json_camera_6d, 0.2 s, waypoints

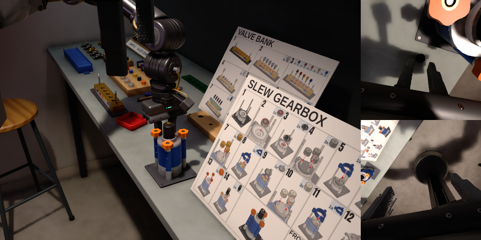R -54 -83 434, 1 89 46, -16 45 -88, 110. L -40 53 1041, 2 89 46, -85 25 -46, 27. Camera 567, -1 -89 -46
{"right": {"position": [-0.054, -0.083, 0.434], "rotation": [0.987, 0.065, -0.150, -0.163, 0.453, -0.877], "gripper": 0.110}, "left": {"position": [-0.040, 0.053, 1.041], "rotation": [0.524, 0.383, -0.761, -0.852, 0.253, -0.459], "gripper": 0.027}}

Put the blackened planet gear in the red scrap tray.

{"right": {"position": [-0.054, -0.084, 0.434], "rotation": [0.987, 0.065, -0.150, -0.163, 0.453, -0.877], "gripper": 0.110}, "left": {"position": [-0.038, 0.053, 1.041], "rotation": [0.493, 0.391, -0.777, -0.870, 0.239, -0.431], "gripper": 0.027}}
